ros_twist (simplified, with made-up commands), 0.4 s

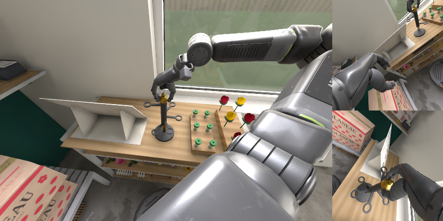R 356 -247 283, 0 0 -100, 78 62 0, 31, tips 15 24 124, 23 69 126, 6 70 126, -10 42 56, -22 41 51. L 311 300 402, 0 0 -100, -71 71 0, 46, tips 15 -16 124, 24 -77 126, 6 -77 125, -10 -40 66, -22 -39 60. Base. Head -35 47. Camera 56 -46 589, 56 -40 -73, -58 -82 0

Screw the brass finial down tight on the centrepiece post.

right_twist: {linear: {x: 0.001, y: -0.002, z: 0.000}, angular: {x: -0.01, y: 0.00, z: 1.49}}
right_gripper: {position: 0.036}
right_thumb: {thumb_x: 0.000, thumb_y: -0.002, thumb_z: 0.000}
right_index: {index_x: 0.001, index_y: 0.003, index_z: 0.000}
right_middle: {middle_x: 0.000, middle_y: 0.003, middle_z: 0.000}
right_ring: {ring_x: 0.000, ring_y: -0.003, ring_z: 0.011}
right_little: {little_x: -0.002, little_y: 0.000, little_z: 0.007}
left_twist: {linear: {x: 0.000, y: -0.001, z: 0.000}, angular: {x: 0.00, y: 0.00, z: 0.00}}
left_gripper: {position: 0.046}
left_thumb: {thumb_x: 0.000, thumb_y: 0.000, thumb_z: 0.000}
left_index: {index_x: 0.000, index_y: 0.000, index_z: 0.000}
left_middle: {middle_x: 0.000, middle_y: 0.000, middle_z: 0.000}
left_ring: {ring_x: 0.000, ring_y: 0.000, ring_z: 0.000}
left_little: {little_x: 0.000, little_y: 0.000, little_z: 0.000}
cmd_vel: {linear: {x: 0.000, y: 0.000}, angular: {z: 0.000}}
head: {pan: 0.00, tilt: 0.00}
